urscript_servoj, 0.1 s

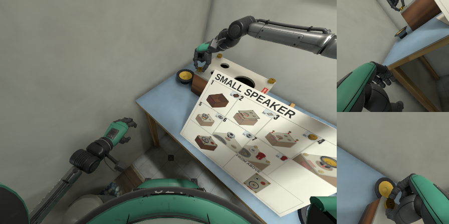R joints 96 43 -99 81 93 -45 -2, 620 -156 156, 0 0 -100, 77 64 -1, 10, tips 12 29 124, 19 62 125, 7 45 69, -10 42 62, -21 40 56. L joints -32 33 -7 128 14 -22 7, 369 166 -6, 39 -15 -91, -84 35 -41, 46, tips 15 -17 124, 21 -77 125, 4 -77 125, -13 -77 121, -27 -79 109. Torso joints 263. Base. Head 0 50. Camera 123 -10 526, 56 1 -83, 0 -100 -1
servoj([1.6838, 0.7526, -1.7288, 1.4132, 1.6170, -0.7841, -0.0421]) # right
rq_move(229) # right
set_thumb([0.012, 0.029, 0.124]) # right
set_index([0.019, 0.062, 0.125]) # right
set_middle([0.007, 0.045, 0.069]) # right
set_ring([-0.010, 0.042, 0.062]) # right
set_little([-0.021, 0.040, 0.056]) # right
servoj([-0.5514, 0.5781, -0.1232, 2.2336, 0.2511, -0.3869, 0.1247]) # left
rq_move(134) # left
set_thumb([0.015, -0.017, 0.124]) # left
set_index([0.021, -0.077, 0.125]) # left
set_middle([0.004, -0.077, 0.125]) # left
set_ring([-0.013, -0.077, 0.121]) # left
set_little([-0.027, -0.079, 0.109]) # left
set_torso([0.263])
set_base([0.000, 0.000, 0.0000])
set_head([-0.0015, 0.8721])

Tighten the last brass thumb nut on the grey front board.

servoj([1.6847, 0.7537, -1.7294, 1.4152, 1.6155, -0.7846, -0.0396]) # right
rq_move(255) # right
set_thumb([0.020, 0.040, 0.121]) # right
set_index([0.018, 0.051, 0.122]) # right
set_ring([-0.010, 0.042, 0.061]) # right
rq_move(133) # left
set_index([0.021, -0.078, 0.126]) # left
set_middle([0.004, -0.078, 0.125]) # left
set_little([-0.028, -0.079, 0.109]) # left
